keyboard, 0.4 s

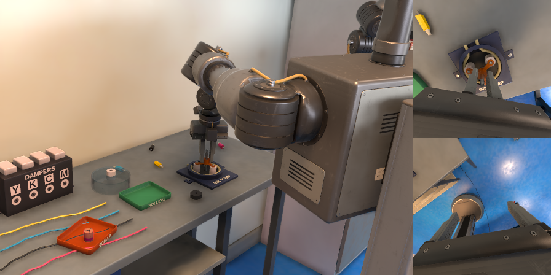R 480 451 1414, 0 100 0, 87 0 50, 110. L 49 641 1397, 0 100 0, 98 0 22, 20. Base. Camera 700, 3 38 93, 100 -8 0

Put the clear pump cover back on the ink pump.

L> r1 z15
